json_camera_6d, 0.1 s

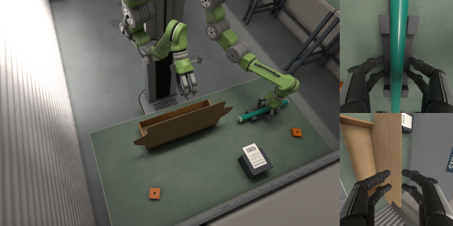R 78 -91 903, 21 89 40, 32 32 -89, 24, tips 18 -20 147, 18 20 146, -18 20 146, -18 -20 146. L 561 -19 1217, -5 48 88, -38 -82 43, 51, tips 18 34 147, 18 -34 147, -18 -34 147, -18 34 147. Base. Camera 1936, 4 -48 -88
{"right": {"position": [0.078, -0.091, 0.903], "rotation": [0.925, -0.312, 0.215, 0.316, 0.321, -0.893], "gripper": 0.024, "thumb": [0.018, -0.020, 0.147], "index": [0.018, 0.020, 0.146], "middle": [-0.018, 0.020, 0.146], "ring": [-0.018, -0.020, 0.146]}, "left": {"position": [0.561, -0.019, 1.217], "rotation": [-0.924, 0.314, -0.220, -0.380, -0.820, 0.428], "gripper": 0.051, "thumb": [0.018, 0.034, 0.147], "index": [0.018, -0.034, 0.147], "middle": [-0.018, -0.034, 0.147], "ring": [-0.018, 0.034, 0.147]}, "base": [0.000, 0.000, 0.000]}

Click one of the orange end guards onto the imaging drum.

{"right": {"position": [0.078, -0.091, 0.903], "rotation": [0.925, -0.312, 0.216, 0.316, 0.320, -0.893], "gripper": 0.024, "thumb": [0.018, -0.020, 0.147], "index": [0.018, 0.020, 0.147], "middle": [-0.018, 0.020, 0.147], "ring": [-0.018, -0.019, 0.147]}, "left": {"position": [0.560, -0.019, 1.218], "rotation": [-0.924, 0.314, -0.220, -0.381, -0.819, 0.429], "gripper": 0.051, "thumb": [0.018, 0.032, 0.147], "index": [0.018, -0.032, 0.147], "middle": [-0.018, -0.032, 0.147], "ring": [-0.018, 0.032, 0.147]}, "base": [0.000, 0.000, 0.000]}
